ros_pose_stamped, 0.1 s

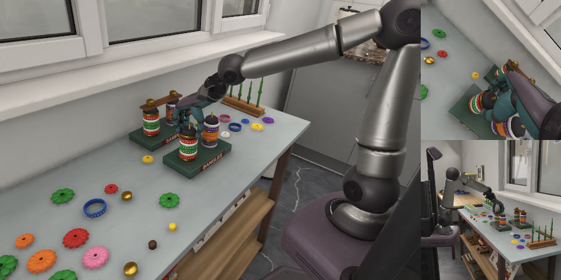R 485 249 129, 0 0 -100, 87 49 0, 51, tips 15 13 125, 21 77 126, 4 79 126, -12 73 122, -28 75 109. Base. Camera -120 596 536, 69 -49 -53, -54 -84 8
pose: {position: {x: 0.4855, y: 0.2493, z: 0.1286}, orientation: {x: 0.503, y: 0.864, z: -0.001, w: 0.001}}
gripper: {position: 0.0505}
thumb: {thumb_x: 0.0147, thumb_y: 0.0126, thumb_z: 0.1246}
index: {index_x: 0.0211, index_y: 0.0770, index_z: 0.1257}
middle: {middle_x: 0.0043, middle_y: 0.0793, middle_z: 0.1256}
ring: {ring_x: -0.0122, ring_y: 0.0725, ring_z: 0.1215}
little: {little_x: -0.0279, little_y: 0.0747, little_z: 0.1091}
base: {forward: 0.0000, left: 0.0000, turn_left: 0.000}

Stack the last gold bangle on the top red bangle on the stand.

pose: {position: {x: 0.4852, y: 0.2495, z: 0.1247}, orientation: {x: 0.503, y: 0.864, z: 0.000, w: 0.002}}
gripper: {position: 0.0589}
thumb: {thumb_x: 0.0147, thumb_y: 0.0076, thumb_z: 0.1245}
index: {index_x: 0.0211, index_y: 0.0830, index_z: 0.1257}
middle: {middle_x: 0.0043, middle_y: 0.0843, middle_z: 0.1257}
ring: {ring_x: -0.0122, ring_y: 0.0785, ring_z: 0.1215}
little: {little_x: -0.0279, little_y: 0.0807, little_z: 0.1090}
